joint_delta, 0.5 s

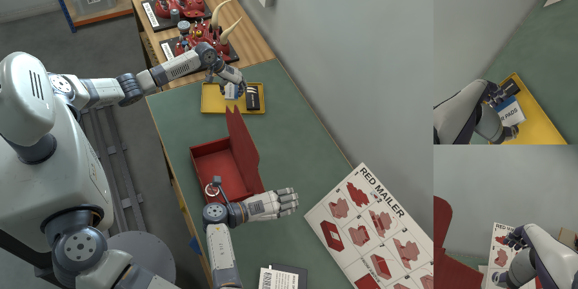R joints 71 50 -107 120 -25 -79 130, 592 -174 222, 75 16 -64, 66 -32 68, 60, tips 15 9 125, 21 84 125, 4 85 125, -13 85 122, -27 87 109. L joints 37 29 -10 62 48 -66 -33, 672 365 74, 0 0 -100, -90 43 0, 51, tips 15 -14 124, 21 -79 125, 4 -79 125, -13 -79 121, -28 -76 109. Torso joints 820. Camera 254 -497 1181, 20 50 -84, 93 -37 0

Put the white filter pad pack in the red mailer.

R500500500501500499500501t500500500i500500500m500500500r500500500l500500500 L379568535719594404471486t500488499i500507499m500504499r500502500l500500500
